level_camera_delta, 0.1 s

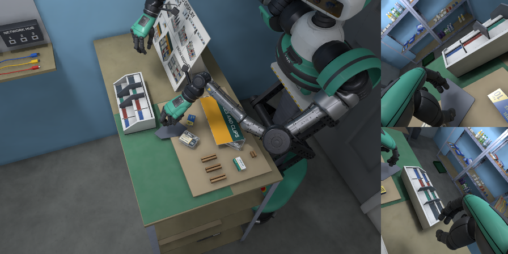R -159 877 999, -1 100 -1, -62 -2 -79, 17, tips 15 31 124, 23 63 125, 7 63 125, -10 40 66, -21 38 59. L -42 1001 729, -2 100 -2, 91 2 42, 40, tips 15 -19 124, 24 -74 126, 6 -75 125, -10 -40 67, -21 -39 60. Base. Camera 1926, 2 82 57, 100 -3 0

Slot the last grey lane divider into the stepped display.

R501499501500501500501t500500500i500500500m500500500r500500500l501500499 L494504505501500501499t500500500i500500500m500501500r500500500l500500500 B500500500
